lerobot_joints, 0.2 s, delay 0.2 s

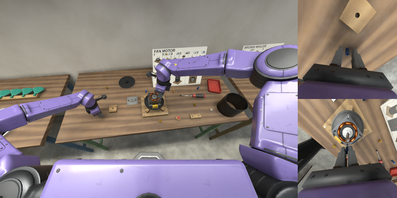R joints 115 21 53 97 92 74 -26, 493 -74 176, 0 0 -100, 92 -38 0, 10. L joints 91 69 56 106 62 69 -36, 432 351 25, 0 0 -100, -84 -55 0, 30. Torso joints 832. Base. Head 0 57. Camera 120 0 714, 54 0 -84, 0 -100 0
{"right_j1.pos": 115.0, "right_j2.pos": 21.1, "right_j3.pos": 53.4, "right_j4.pos": 96.7, "right_j5.pos": 92.3, "right_j6.pos": 73.9, "right_j7.pos": -26.0, "right_grip.pos": 11, "left_j1.pos": 91.1, "left_j2.pos": 69.3, "left_j3.pos": 56.1, "left_j4.pos": 106.2, "left_j5.pos": 61.5, "left_j6.pos": 68.5, "left_j7.pos": -36.1, "left_grip.pos": 31, "t1.pos": 831.9, "forward.pos": 0.0, "left.pos": 0.0, "turn_left.pos": 0.0, "pan.pos": 0.1, "tilt.pos": 57.4}

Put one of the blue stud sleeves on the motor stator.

{"right_j1.pos": 114.3, "right_j2.pos": 20.8, "right_j3.pos": 53.3, "right_j4.pos": 96.4, "right_j5.pos": 92.1, "right_j6.pos": 73.4, "right_j7.pos": -25.7, "right_grip.pos": 0, "left_j1.pos": 91.0, "left_j2.pos": 69.1, "left_j3.pos": 56.2, "left_j4.pos": 105.9, "left_j5.pos": 61.7, "left_j6.pos": 68.5, "left_j7.pos": -36.2, "left_grip.pos": 31, "t1.pos": 831.6, "forward.pos": 0.0, "left.pos": 0.0, "turn_left.pos": 0.0, "pan.pos": 0.1, "tilt.pos": 57.2}
